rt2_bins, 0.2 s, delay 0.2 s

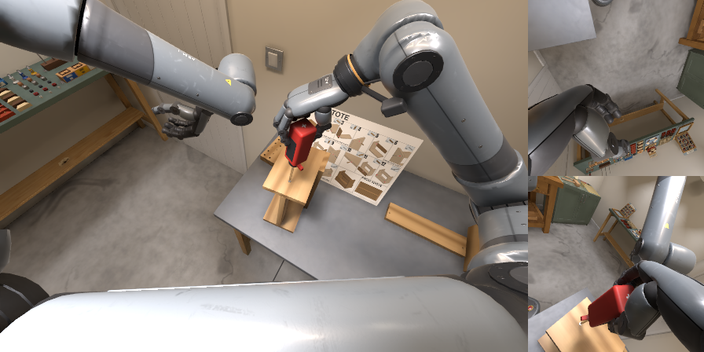R 411 -91 462, 1 1 -100, 18 98 2, 35, tips 7 20 122, 26 71 124, 6 72 124, -14 43 56. L 509 228 437, 10 99 0, -1 0 100, 40, tips 17 -19 124, 26 -75 125, 6 -75 124, -15 -76 121. Base. Head -2 58. Camera 117 -3 781, 53 -2 -84, -4 -100 0

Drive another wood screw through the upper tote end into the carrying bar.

0 128 128 127 128 128 128 201 128 128 128 128 128 128 128 128 128 128 128 128 128 128 128 128 128 128 149 128 128 128 128 128 128 128 128 128 128 128 128 128 128 128 128 128
